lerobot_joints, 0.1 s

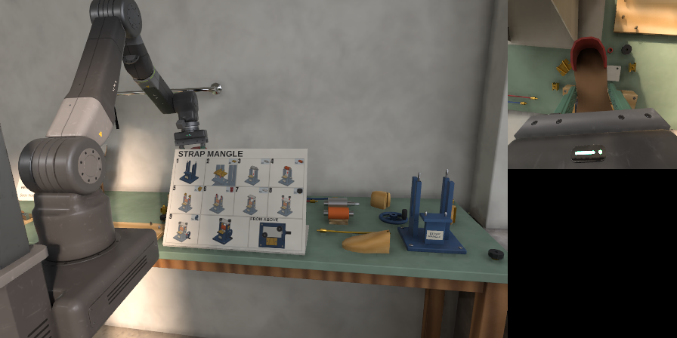R joints 0 47 76 -5 64 -3, 589 -83 184, -14 -8 -99, -11 99 -7, 60. Torso joints 512. Base. Camera -524 -497 458, 95 17 -25, 16 -99 -5
{"j1.pos": -0.1, "j2.pos": 47.2, "j3.pos": 76.4, "j4.pos": -5.4, "j5.pos": 64.2, "j6.pos": -3.4, "grip.pos": 54, "t1.pos": 512.0, "forward.pos": 0.0, "left.pos": 0.0, "turn_left.pos": 0.0}

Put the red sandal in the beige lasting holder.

{"j1.pos": -2.4, "j2.pos": 46.4, "j3.pos": 77.8, "j4.pos": -1.8, "j5.pos": 64.4, "j6.pos": 6.0, "grip.pos": 45, "t1.pos": 512.0, "forward.pos": 0.1, "left.pos": 0.0, "turn_left.pos": 0.0}
